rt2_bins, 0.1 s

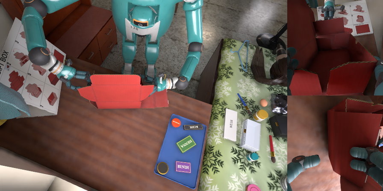R 522 -264 105, 2 58 -81, -12 81 58, 48, tips 0 -33 130, 12 32 131, -12 32 131. L 473 -2 72, 11 -99 -3, -98 -10 -19, 126, tips 0 74 145, 12 -76 145, -12 -75 145. Base. Camera 966 -8 796, -51 4 -86, -3 100 6

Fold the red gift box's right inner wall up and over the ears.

0 128 128 128 128 128 128 157 128 128 128 128 128 128 128 128 128 128 128 128 128 128 128 17 128 127 128 128 129 129 128 130 129 128 128 128
